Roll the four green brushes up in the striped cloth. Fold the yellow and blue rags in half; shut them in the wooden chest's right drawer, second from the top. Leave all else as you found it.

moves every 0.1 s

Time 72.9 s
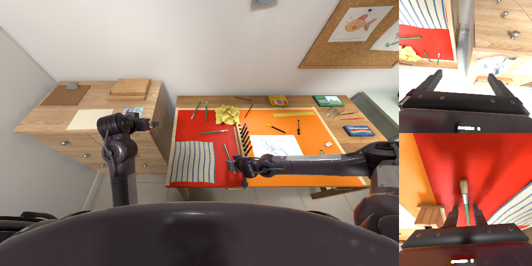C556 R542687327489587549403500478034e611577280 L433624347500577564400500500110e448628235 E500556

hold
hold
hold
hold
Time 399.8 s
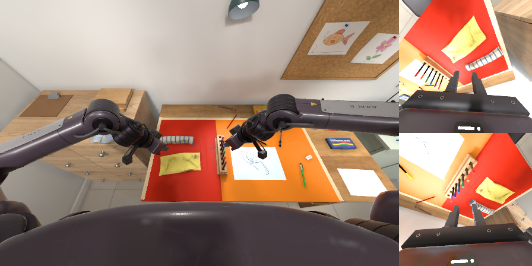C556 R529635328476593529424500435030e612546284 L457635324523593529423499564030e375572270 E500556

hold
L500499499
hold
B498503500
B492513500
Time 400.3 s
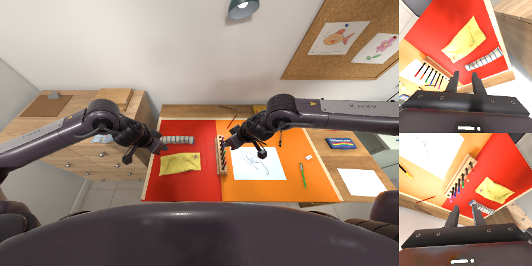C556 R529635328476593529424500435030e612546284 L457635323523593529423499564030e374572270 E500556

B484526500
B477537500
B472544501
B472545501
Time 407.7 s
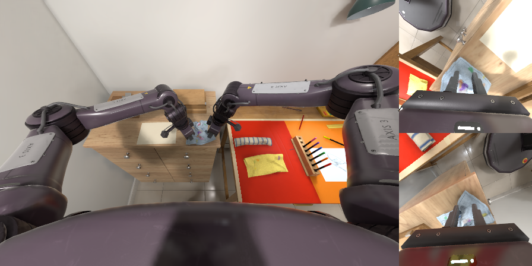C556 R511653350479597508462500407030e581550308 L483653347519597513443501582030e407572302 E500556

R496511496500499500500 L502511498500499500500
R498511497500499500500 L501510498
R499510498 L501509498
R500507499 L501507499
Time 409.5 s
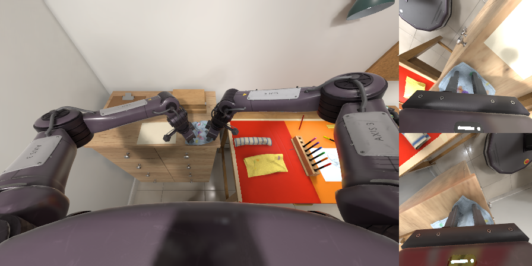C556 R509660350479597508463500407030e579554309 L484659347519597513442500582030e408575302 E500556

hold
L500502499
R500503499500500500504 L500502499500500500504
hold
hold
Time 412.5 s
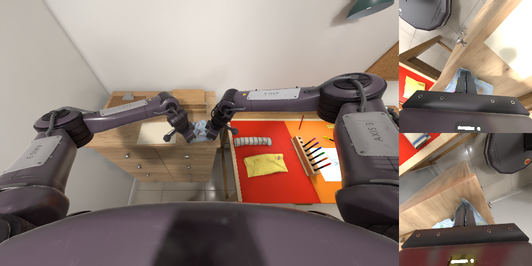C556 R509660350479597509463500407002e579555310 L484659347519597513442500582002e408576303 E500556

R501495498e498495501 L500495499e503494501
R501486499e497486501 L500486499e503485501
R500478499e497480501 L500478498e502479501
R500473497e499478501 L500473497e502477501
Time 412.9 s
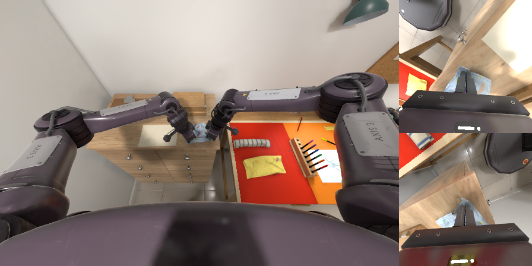C556 R509659349479598508463500407002e579555309 L484659346519597513442500582002e408577302 E500556

R500474498e499478501 L499474498e502478501
R500477499e497480501 L499477499e503479501
R500478499e497480501 L500478499e503479502
R500481499e497482501 L500480500e503481502
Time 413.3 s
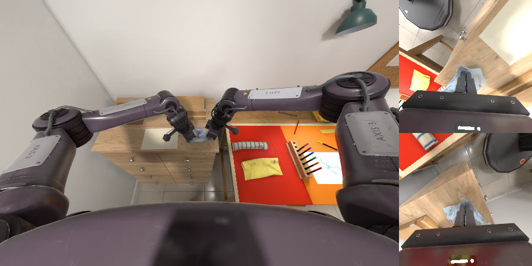C556 R509658349479598508463500407002e579555309 L484658347519597513442500582002e408576302 E500556

R500483499e497484501 L500483499e503483501
R500482499e497484501 L500483499e503482501
R500484499e496484501 L500485498e504483501
R500492498e496491501 L500491498e504489501
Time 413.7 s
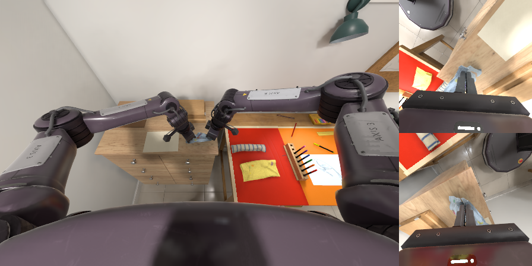C556 R509660350479597508463500407002e579555309 L484660347519597513442500582002e408576302 E500556

hold
R501500499
hold
hold
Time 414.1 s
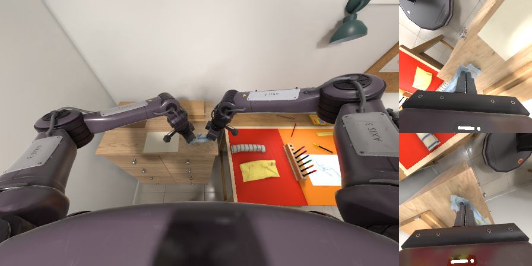C556 R510660349479598508463500407002e579555309 L484660347519597513442500582002e408576302 E500556

hold
R500496497500501501500 L499496498
R499494497500502501500 L497494499501500499500
R499491496501503502500 L496491499501500498500
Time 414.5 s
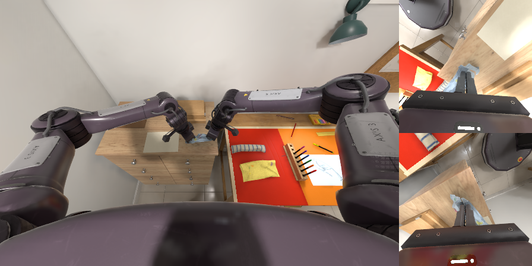C556 R509659349478597509461500408002e580555308 L483659347520597514442500582002e407575301 E500556

R499489494501504503500 L494489498501500498500
R499488494501505503500 L494488498502500498500
R500488495501505502500 L494489498502499498500
R501490496501503502500 L494492499
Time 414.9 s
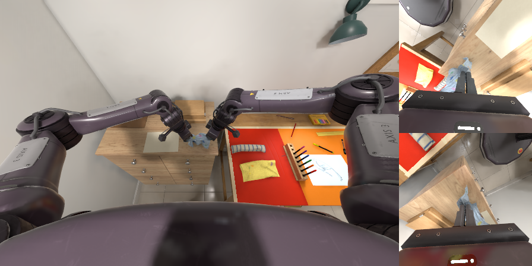C556 R508654347474596512455499411002e585553307 L481654346523596516442500581002e402574299 E500556

R501493497501502501500 L495494499501500499500
R502497498501502500500
L497499499
hold
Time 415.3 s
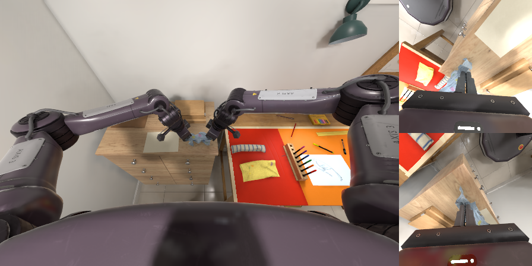C556 R508653347473595514453500412002e587553306 L481653347525595517442500582002e400573298 E500556

hold
hold
hold
hold
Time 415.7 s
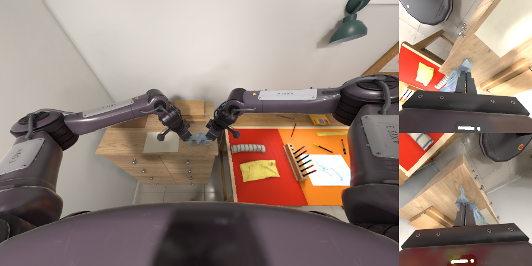C556 R508653346473595514453499412002e586553306 L481653346525595517442500582002e400573298 E500556

hold
hold
hold
hold
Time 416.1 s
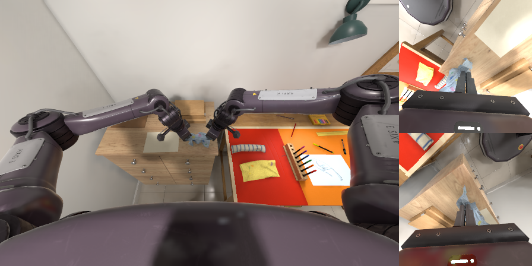C556 R508653346473595514453499412002e587553306 L481653346525595517442500582002e400573298 E500556

hold
hold
hold
hold
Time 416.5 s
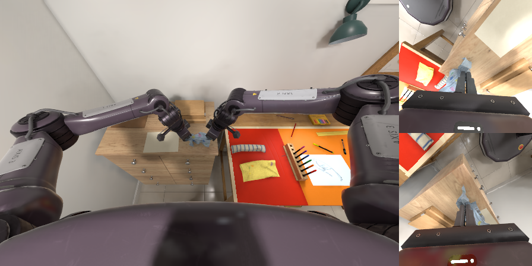C556 R508653346473595514453499412002e587553306 L481653347525595517442500582002e400573298 E500556

hold
hold
hold
hold
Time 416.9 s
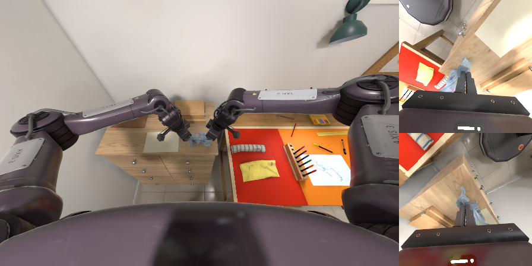C556 R508653346473595514453499412002e587553306 L481653347525595517442500582002e400573298 E500556

hold
hold
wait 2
R502497498 L498497497
R502494496 L497494495
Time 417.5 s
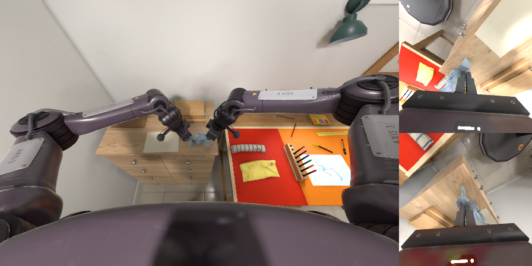C556 R508652346473595514453499412002e587553305 L481652346525595517442500582002e400573298 E500556

R501491493 L497491492
R501490489 L497490489
R501489486 L497489486501500500500
R501489483501499500500e505493497 L498489483
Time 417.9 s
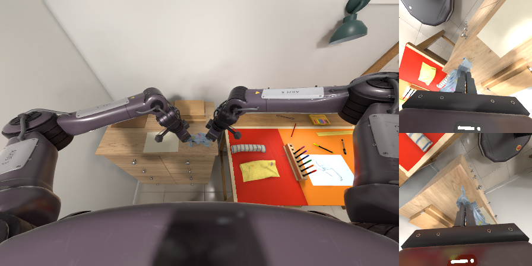C556 R508648342473595514453500412002e588551304 L480648342525595518442500582002e397572297 E500556

R501492480e505495497 L498492479
R501496478500500499500e503496498 L498495477
R502501477e503501498 L499500477
R502504478e502503499 L498504478
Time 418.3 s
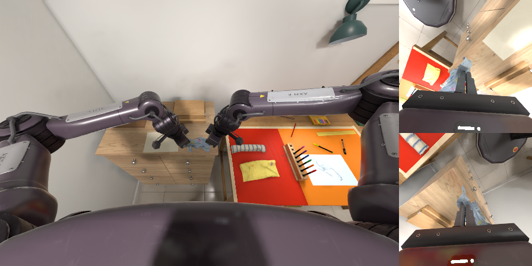C556 R507646334473595514454500411002e591549303 L480646333525595518442500582002e394572295 E500556

R502508479 L499509479
R502512482 L499512482
R502517485499500498500 L499516485499500502500
R502520488 L498520488
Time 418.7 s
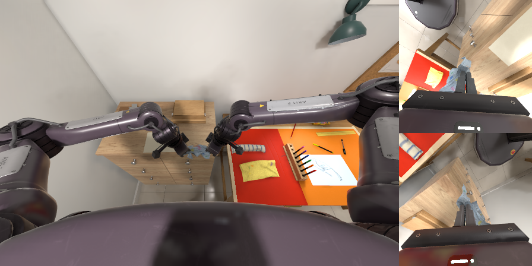C556 R507651326474596514454500411002e592553303 L480651326524595517442500582002e393575293 E500556

R502522491 L498522491
R502523493500500499500 L498523493500499502500
R502524495500500498500 L498524495
R502524497e489510505 L499524497499500501500
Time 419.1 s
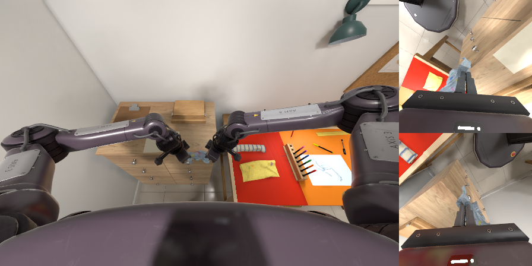C556 R507661323475596513454500411002e590559304 L480661323523596517442499581002e394579291 E500556

R502521498e491509504 L499521498e505506502
R502517499499500499500 L498518499500500501500
R502513499 L498513499
R502510498500500499500 L499509498500500502500
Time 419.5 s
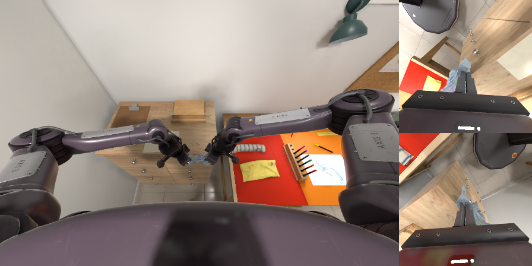C556 R507668323475596512454499411002e588561305 L480668323523596516442500581002e395581291 E500556

L499505499
hold
R502500500
hold
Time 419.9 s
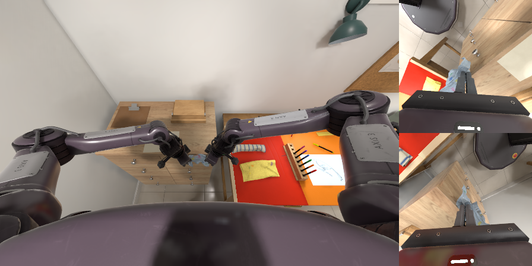C556 R507670323476596512454500411002e587562305 L480670323522596516442500581002e396582291 E500556

hold
hold
hold
hold
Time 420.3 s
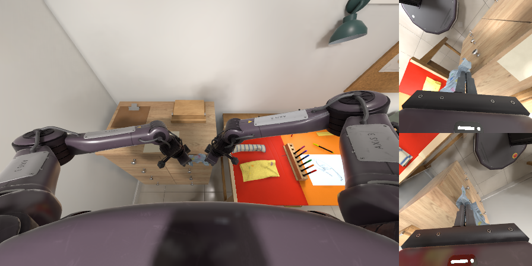C556 R507670323476596512454500411002e587562305 L480670323522596516442500581002e396582291 E500556

R502502501 L498501500
R502503503 L498503502
R501505504 L499505504
R501507506500500498500 L499507505
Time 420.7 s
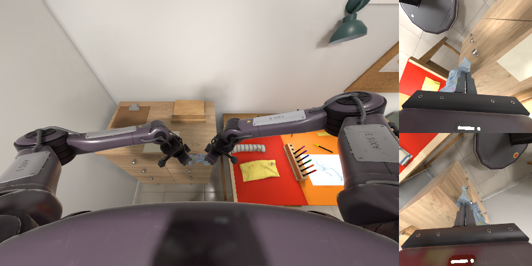C556 R507671325476596513454500411002e587563305 L480671325522596516442500581002e396582292 E500556

R501508508 L499509507499500501500
R501509509 L499510509
R501510510 L499510511
R501510511500500499500 L500509511
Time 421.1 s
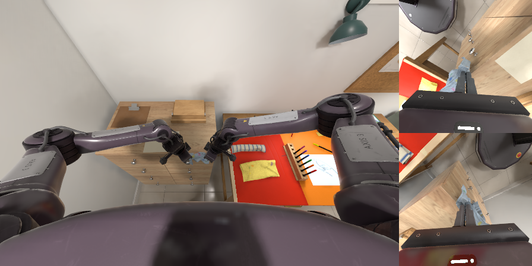C556 R507675330477597512454500411002e584565306 L480675329522596515442500581002e399584293 E500556

R501508512 L499508511
R501507512 L499507511
R501506512 L500506512
R501505513500500499500e489501504 L499505513
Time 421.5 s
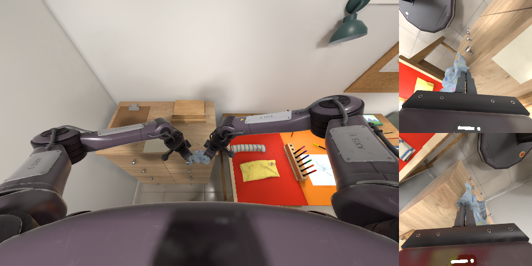C556 R507679335477597512454500411002e581567307 L480679335521597515442500581002e401585294 E500556

R500504514e489500504 L499504513
R500503514e491502503 L499504513
R501503513e493502502 L499503514
R501502513e492503502 L500501514
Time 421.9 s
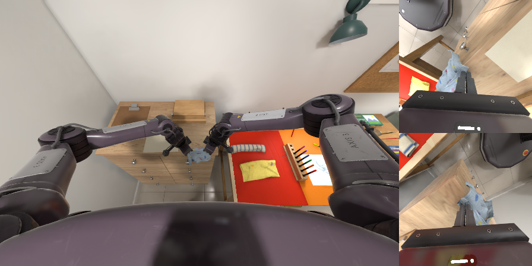C556 R507681342478597512454500411002e577568308 L480681341521596515442500581002e405585296 E500556

R501501513500500500500e492502502 L500501513
R501501513e491500503 L499501514
R501500514e492501502 L500500514
R501499515e493502501 L500499514500500500500
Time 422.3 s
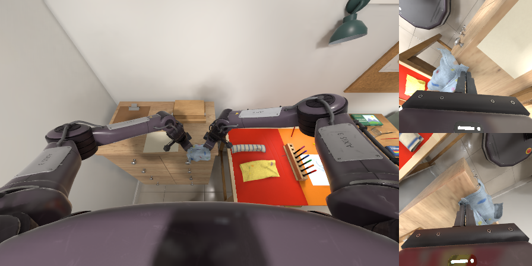C556 R507681349477597512454500411002e575568309 L480681348521597515442500581002e408585298 E500556

R501499514e491502502 L499499514
R501500513501500500500e491502502 L499499513
R501499514 L499499514
R501499514 L500499514501500500500
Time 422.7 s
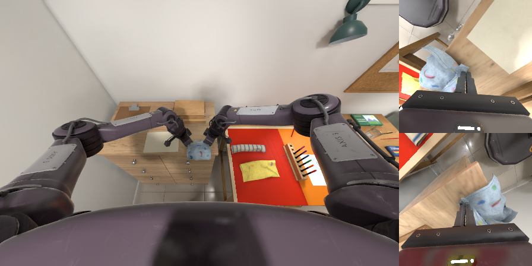C556 R507681355477597512454500411002e572569309 L480681355522596515442500581002e412584300 E500556

R500499514 L500499514
R501499514500500500500 L500499514
R501499513500500501500 L499498513
R501498513 L499498513501500499500
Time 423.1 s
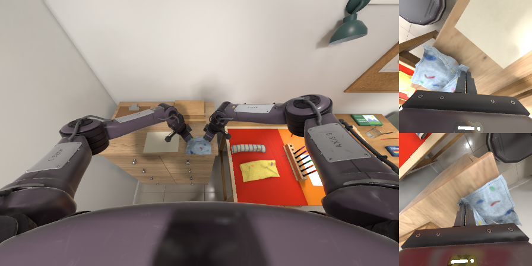C556 R507681362476596512454500411002e568570310 L480681361522596516442500581002e416584301 E500556

R501498514501500500500 L500498514
R500498514501500500500 L499498514
R501497514501500501500 L499497513
R501497513 L500497513501500499500
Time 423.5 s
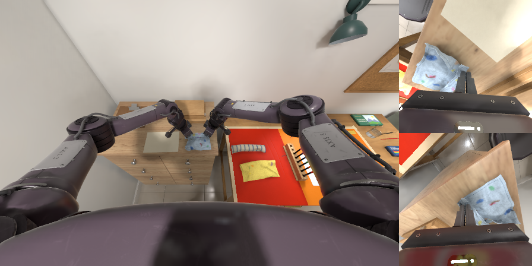C556 R507680369475596513454500411002e564571310 L480680368523596516442500582002e420583303 E500556

R501497513 L500497513
R501497513501500501500 L499497513
R501497511 L500497511501500499500
R501498509 L500498509
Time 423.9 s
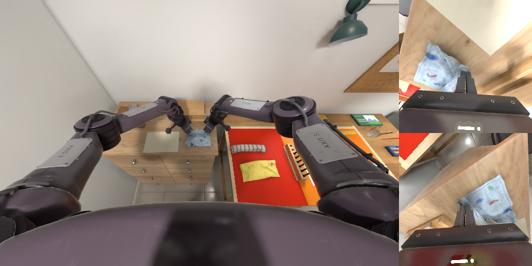C556 R507680375474595513454500411002e560572310 L480680374525595517442501582002e424583305 E500556

R501498506 L500498506
R500498503501501500500 L499498504
L499498501
R501499499500500500500
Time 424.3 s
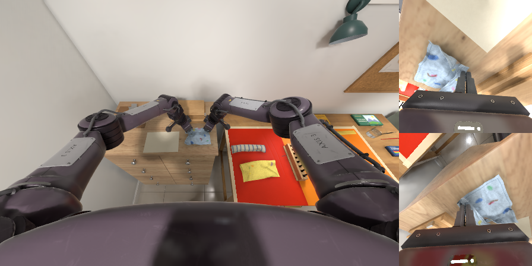C556 R507680377474595514454500411002e558572310 L480680376525595517442500582002e426582305 E500556

hold
hold
R501497498 L499497498501499500500
R500495498 L499496498501498500500
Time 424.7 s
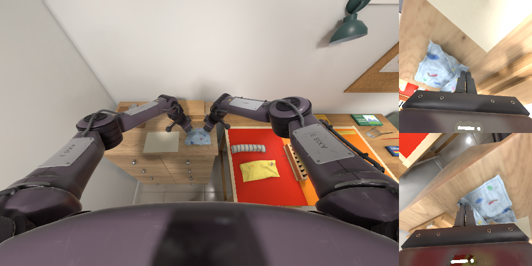C556 R507679377473595514454500411002e558572310 L480679376525595518441500581002e426582305 E500556

R499493498501499501500 L499494498500497500500
R499492497 L498492498500496500500
R499490496500499501500 L498490498501495499500
R497489495500498501500 L497490497501494499500
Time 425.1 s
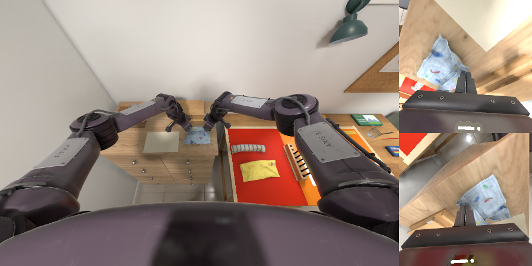C556 R506676376472595514456500410002e560570311 L479676376525595521436500577002e422582304 E500556

R497489495501498501500e500492502 L496490495501494500500e493497501
R497490494501498501500 L497490494501494500500e493495500
R498491492500498501500 L498491493500494499500
R498492492500498501500 L497492492500495499500
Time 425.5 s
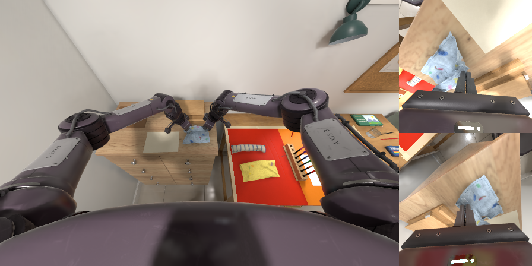C556 R504672374470594514458500409002e564566311 L478672374523594523429500571002e417581303 E500556

R498493492 L498494492501496500500
R499495493 L498495493501496500500
R499496494500499500500 L499496494500497500500
R499497495 L499497495500498500500
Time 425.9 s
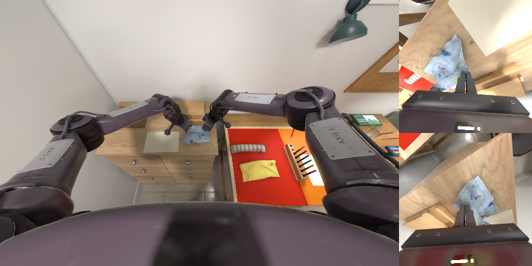C556 R503670372469594514460500408002e566565311 L477670372522594525426500567002e413581302 E500556

R501498497 L500498497
hold
hold
hold
L500499498500499500500
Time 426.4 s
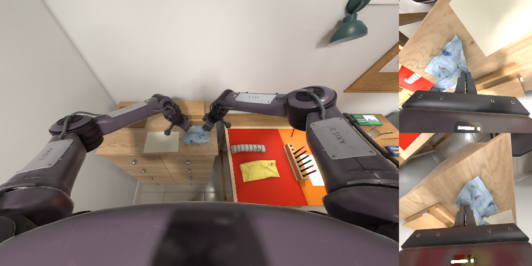C556 R504670372469594514460500408002e566565311 L477670371522594526425500567002e412581302 E500556

hold
R500499497
hold
hold
hold
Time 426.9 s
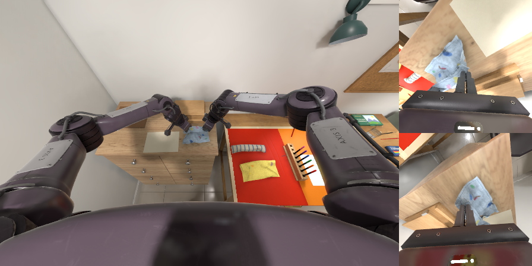C556 R503670371469594514460500408002e566565311 L477670371522594526425500566002e412581302 E500556

R501500498 L500500498500501500500
R501501496 L500501497500501501500
R501503495500501499500 L500503495499501501500
R501505495500502498500 L500505494499502501500
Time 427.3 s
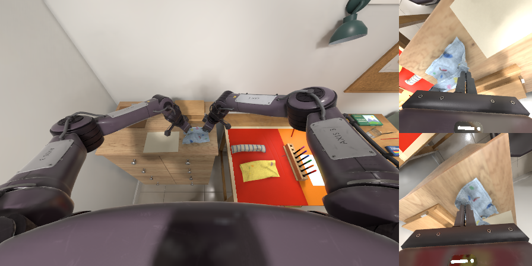C556 R504671370470594514459500409002e567565311 L477671370522594524426500568002e413581302 E500556

R500506493499502498500 L500506493499503502500
R500507493499501498500 L500507492498503502500
R501508493499501498500 L500507491498502502500
R501508492499502498500 L500507491498502502500
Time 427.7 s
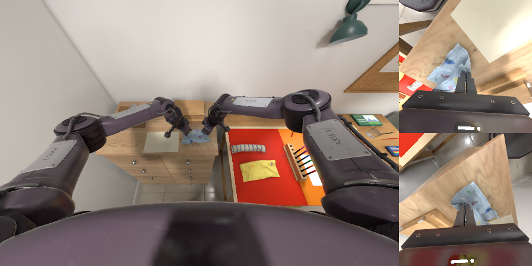C556 R504675368473596513457500410002e565567311 L477675367520596521429500571002e414582302 E500556

R501507492499502498500 L500507491499503501500
R500506492499502498500 L500506490499503501500
R500505494 L500505491499502501500
R500504494500501499500 L500504493499501501500
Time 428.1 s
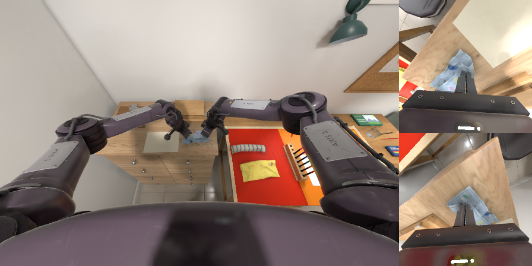C556 R504678365476596512454500411002e564569311 L477678364520596518432500573002e414583302 E500556

R501503495 L500503494499501501500
R501502496 L500502496
hold
L500499498
L500499498
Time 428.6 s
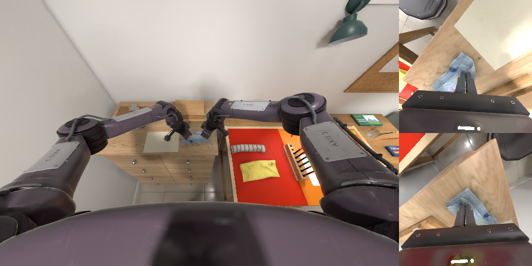C556 R504679364476596512454500411002e564569311 L477679363519597518432500574002e414583301 E500556

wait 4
R501499500
hold
hold
hold
